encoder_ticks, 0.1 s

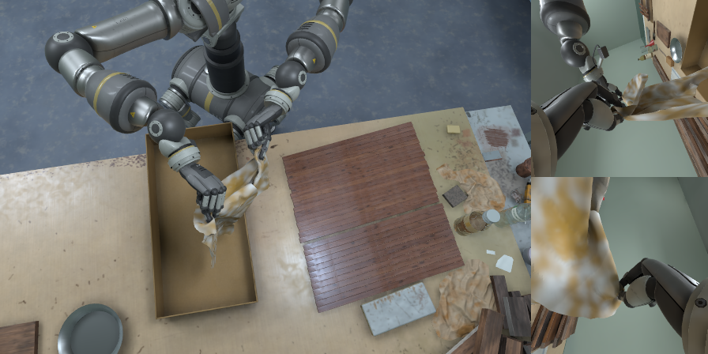R joints 56 113 -37 106 55 -31 1, 526 -613 406, 43 -71 -55, 90 32 29, 0, tips 5 44 100, 16 42 104, 5 38 52, -9 37 46, -18 36 43. L joints 108 -19 -86 66 60 -9 -31, 528 -433 380, 67 -68 -30, 61 73 -31, 0, tips 8 -42 101, 20 -40 103, 6 -38 53, -9 -36 47, -19 -35 43. Torso joints 235. Camera 705 -681 1123, -18 27 -95, 81 58 1
2684,3329,1624,3257,2677,1694,2063,0,5,44,100,16,42,104,5,38,52,-9,37,46,-18,36,43,3273,1837,1070,2802,2736,1949,1691,0,8,-42,101,20,-40,103,6,-38,53,-9,-36,47,-19,-35,43,235

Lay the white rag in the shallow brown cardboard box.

2682,3325,1600,3260,2672,1707,2071,0,15,51,98,17,31,99,5,38,52,-9,36,47,-19,35,43,3251,1839,1065,2805,2722,1951,1689,0,15,-49,98,17,-31,98,6,-38,53,-9,-36,47,-19,-35,43,235
